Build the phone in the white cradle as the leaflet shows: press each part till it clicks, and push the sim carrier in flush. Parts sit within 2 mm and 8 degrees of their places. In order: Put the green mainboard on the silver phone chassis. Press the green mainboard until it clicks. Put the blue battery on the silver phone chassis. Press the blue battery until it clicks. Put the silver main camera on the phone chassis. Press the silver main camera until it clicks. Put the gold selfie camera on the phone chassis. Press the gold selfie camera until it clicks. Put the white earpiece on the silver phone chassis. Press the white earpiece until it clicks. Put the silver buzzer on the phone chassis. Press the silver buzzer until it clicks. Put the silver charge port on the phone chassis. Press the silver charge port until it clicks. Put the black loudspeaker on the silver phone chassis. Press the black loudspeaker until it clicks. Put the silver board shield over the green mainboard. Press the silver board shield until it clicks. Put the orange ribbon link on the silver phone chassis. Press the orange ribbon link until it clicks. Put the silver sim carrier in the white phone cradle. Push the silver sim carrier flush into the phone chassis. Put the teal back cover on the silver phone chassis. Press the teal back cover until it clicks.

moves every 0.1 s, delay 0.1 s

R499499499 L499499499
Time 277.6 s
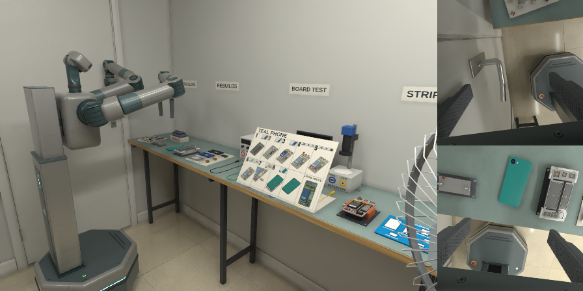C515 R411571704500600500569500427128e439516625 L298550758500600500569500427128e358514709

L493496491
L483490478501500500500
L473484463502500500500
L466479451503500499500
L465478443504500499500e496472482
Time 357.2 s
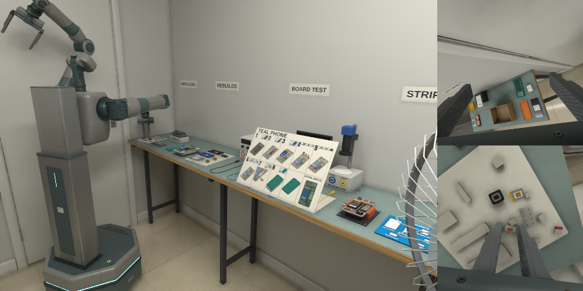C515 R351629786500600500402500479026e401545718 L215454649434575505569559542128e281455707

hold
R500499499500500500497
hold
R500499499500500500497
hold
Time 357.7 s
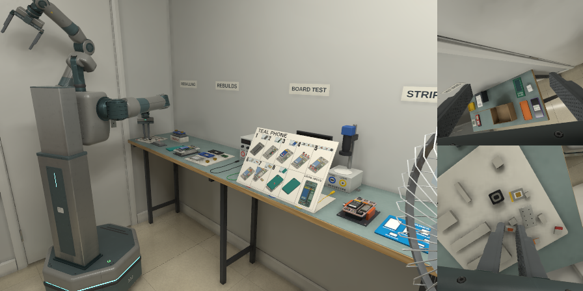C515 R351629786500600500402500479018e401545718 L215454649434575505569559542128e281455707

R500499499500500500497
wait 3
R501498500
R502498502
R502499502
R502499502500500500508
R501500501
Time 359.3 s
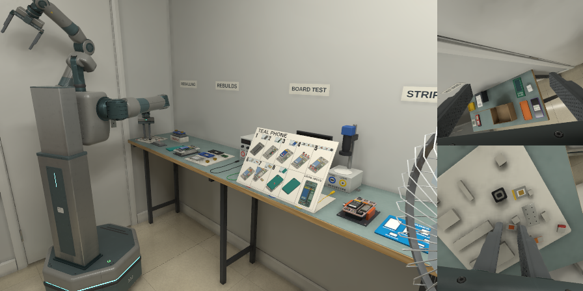C515 R352629787500600500402500480022e400546718 L215454649434575505569559542128e281455707

R500499499501501500497
R500499499500500500497
R500499499500500500497
R500499499500500500497
hold
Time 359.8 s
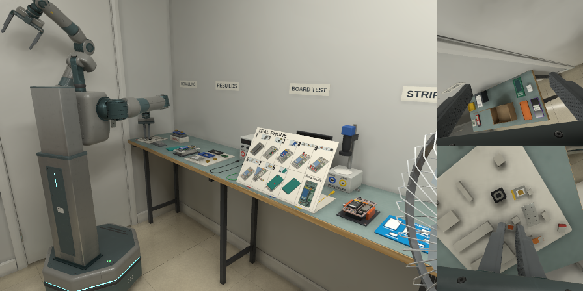C515 R352629787500600500402500482017e400546718 L215454649434575505569559542128e281455707

R500499499500500500497
R500499499500500500497
R500499499500500500497
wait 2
R499490499
R501481497500501500500
R507469489500504500500
R515462479500509500500
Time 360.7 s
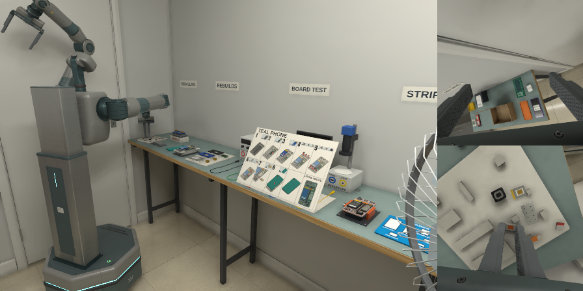C515 R352625786500600500402500483017e401543718 L215454649434575505569559542128e281455707

R524455468500512500500
R530453459500514500500
R537461449500514500500
R542473443500514500500e557476459
R546485438499515500500
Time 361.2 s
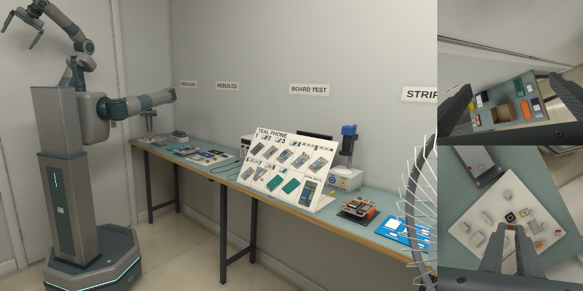C515 R364610771500600501400500500017e419532707 L215454648434575505569559542128e281455707

R548491436499515500500
R548494434499515501500
R548495434499515501500
R548496434499515500500
R548497435499515500500e546497439
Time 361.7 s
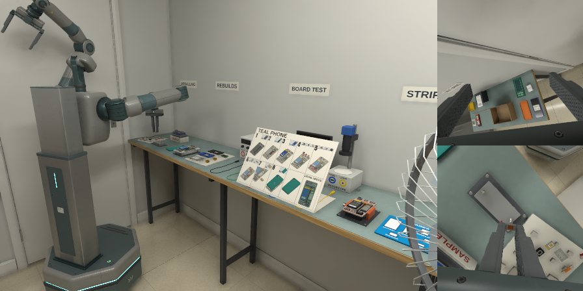C515 R383607747500600501402500520017e441528686 L215454648433575505569559542128e281456707

R548499435499514500500
R548500435499514500500
R548501435499514500500
R548502435498515500500
R547503435499515500500e529509424
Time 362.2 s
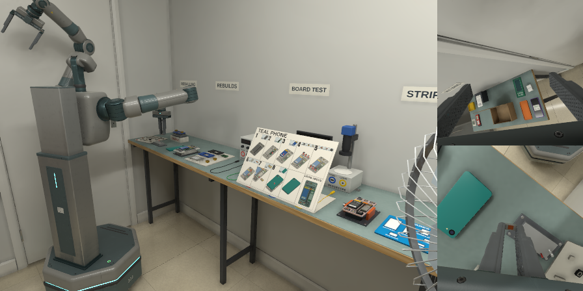C515 R400607725500600501407499536017e455529665 L215453648433574505569559542128e281456707

R547503435499515500500
R547504435499515500500
R546506436499514500500
R545512437499514499500
R544517440499514499500
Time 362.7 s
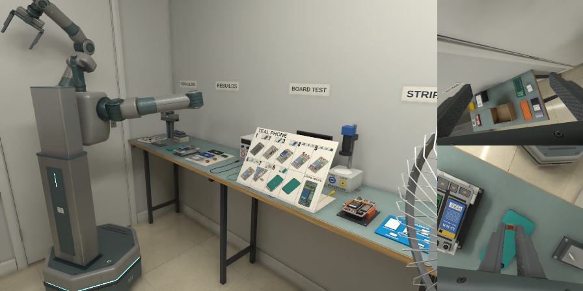C515 R420610698499600501417499555017e466536626 L215453648433574505569559542128e281456707

R539520447499515499500
R531520456499515500500
R520519471499515500500
R510517484500514499500
R503511494500510499500
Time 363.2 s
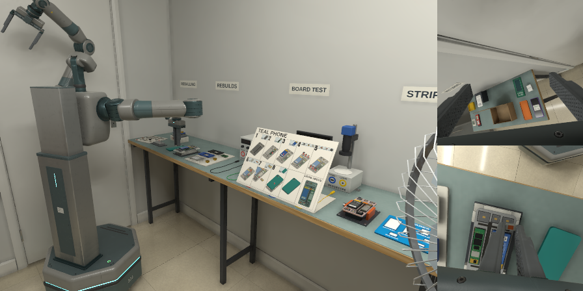C515 R432618682500600500429499571017e466543605 L215453648433574505569559543128e281456707

hold
hold
hold
R499499499
hold
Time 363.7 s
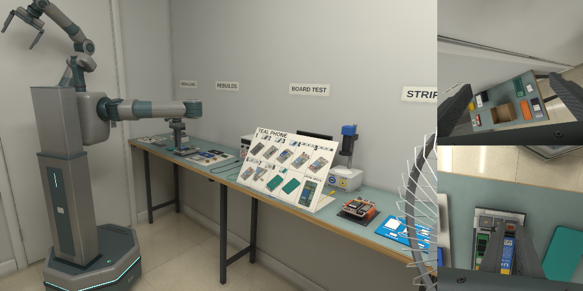C515 R432619682500600500433500574017e466544604 L215453648433575505569559542128e281456707

hold
R499502500
R499505500
R498507500
R499507500
hold
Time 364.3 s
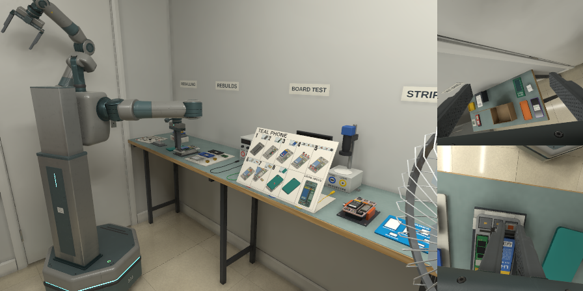C515 R432621682500600500433500574017e466544605 L215453648433574505569559542128e281456707

R499502499
hold
hold
R499500499500500500506
hold
hold
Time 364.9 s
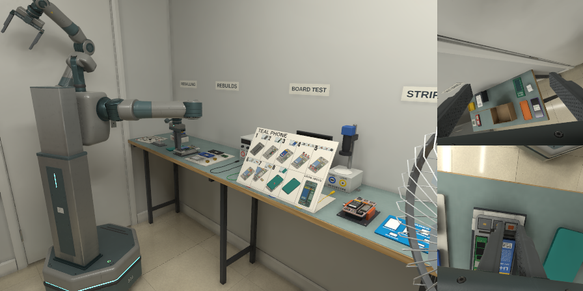C515 R432622682500600500433500574023e466544604 L215454648433574505569559542128e281456707

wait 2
R499495500
R498491499
R496490497
R494493495
hold
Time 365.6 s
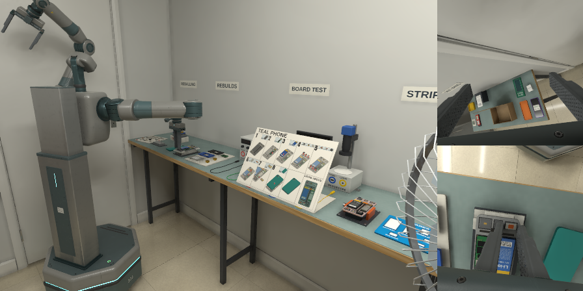C515 R432620681500600500433500574023e466544604 L215453648433574505569559542128e281456707

hold
hold
R498499499500500500477
hold
hold
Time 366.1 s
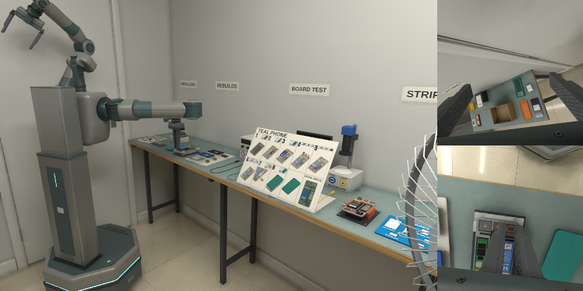C515 R431620681500600500433500574000e466544604 L215453648433574505569559542128e281456707

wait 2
R499502499
R499506499
R499510499
R499511500
R499509500
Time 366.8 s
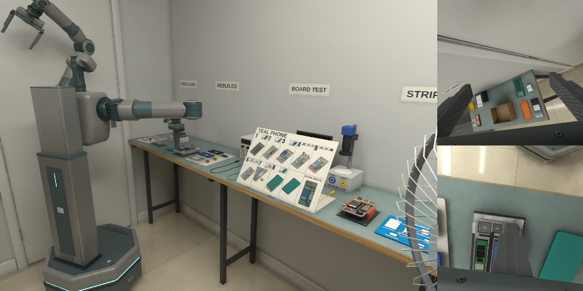C515 R431621680500600500433500574000e466545604 L215453648433575505569559542128e281456707

R499509500
hold
hold
hold
hold
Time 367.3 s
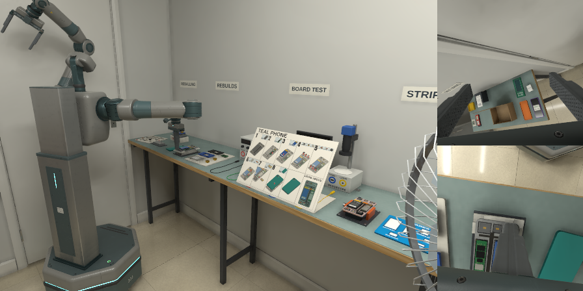C515 R431621680501600501433500574000e466545604 L215454648434575505569559542128e281456707

R499499499
R498489501500500500525e500494502 Le499500500
R489479510500502500500
R477471521500504500500
R464468533500505500500
R455471541500506500500
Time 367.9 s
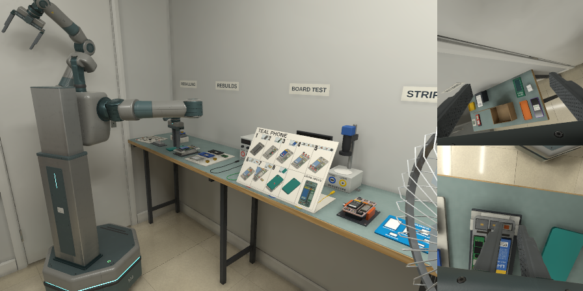C515 R428616684500600500434500576025e467541612 L216453648433574505569559543128e281456707

R450477548500506500500e496474578
R447484551500506500500e490473584
R446489552500506500500
R445492552500507500500
R444494552500507501500
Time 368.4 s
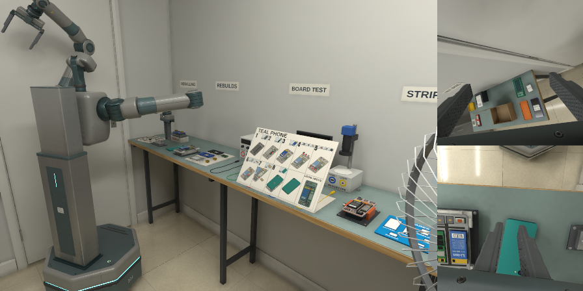C515 R409609703501600500441501581025e463531643 L215453649433574505569559542128e281456707

R443495553501507501500e470486579
R444496553501506501500e466486575
R444497553501506500500e462488573
R444498553501506500500
R444499553501506500500
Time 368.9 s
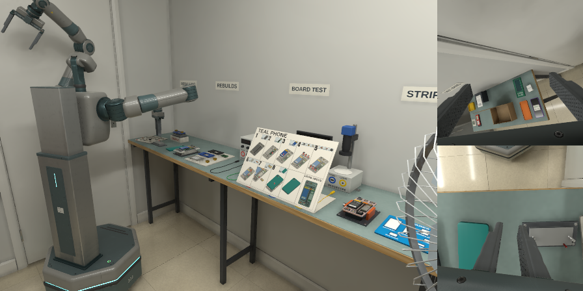C515 R388607724500600500448501585025e450526673 L215453648433574505569559542128e281456707

R444500553501506500500
R444500553501507500500
R444501553501507500500
R444502553501507500500e446502553
R445503553501506501500e443504550
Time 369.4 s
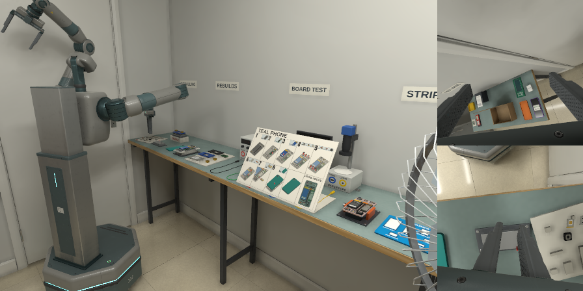C515 R367608744501600500456501590025e431526696 L215453649433575505569559542128e281456707

R445504553501506500500
R445506553501506500500
R446509552501506500500
R449519549501506500500
R454530545501506500500
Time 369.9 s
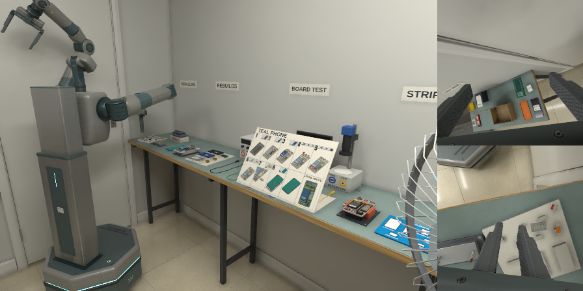C515 R346610765501600499464501593025e407529713 L215454649434575505569559542128e281456707

R461535538501506500500
R470534530501507500500
R481528519502507500500
R491522510502506500500
R497513504
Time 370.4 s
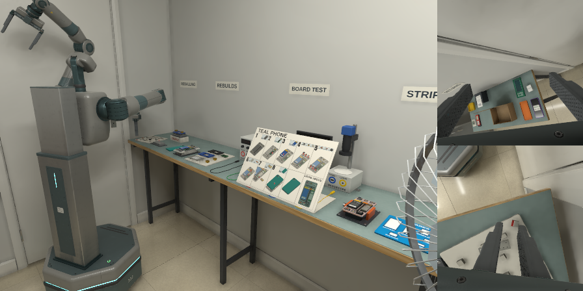C515 R333621778501600499471501596025e393537721 L215454649434575505569559542128e281456707

R500506500501502501500
R500502499
hold
hold
hold
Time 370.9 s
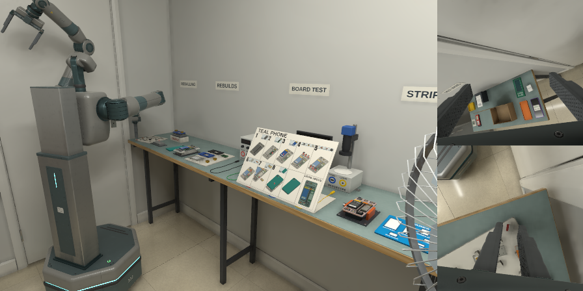C515 R332625779500600500474500597025e392540721 L215454649434575505569559542128e281456707

R500506499
R500512499500499500500
R500514499
R500511499
hold
hold
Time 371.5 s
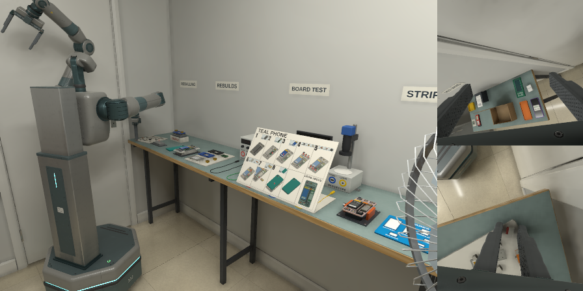C515 R332629779500600500474500596025e392542721 L215454649434575505569559542128e281456707

hold
R500499499500500500497
hold
hold
R500499499500500500497
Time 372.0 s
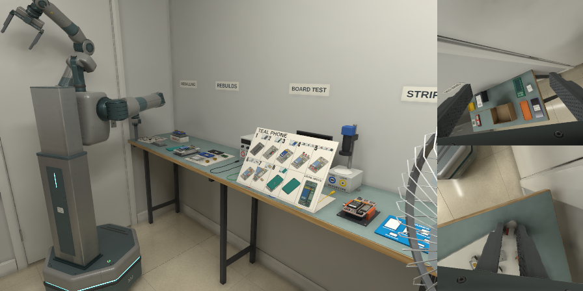C515 R332629779500600500474500596022e392542721 L215454649434575505569559542128e281456707

hold
R500499499500500500497
hold
R500499499500500500497
hold
